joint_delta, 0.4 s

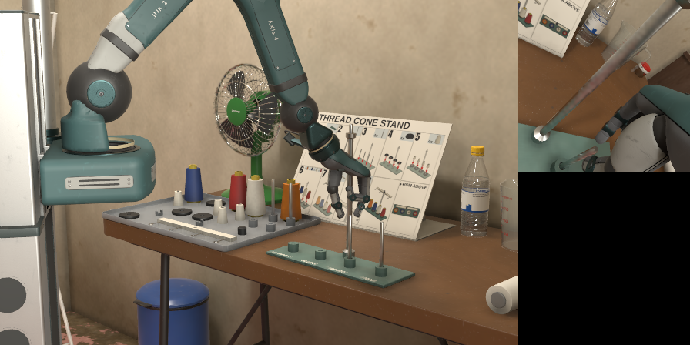R joints -5 33 126 -16 0, 548 61 867, 0 0 -100, 100 9 0, 10, tips 15 29 124, 16 64 125, 6 44 71. Torso joints 643. Base. Camera 114 -1384 1233, 17 97 -19, 99 -17 0

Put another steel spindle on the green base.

R440395610497512501t500500500i500500500m500500503 B500500500
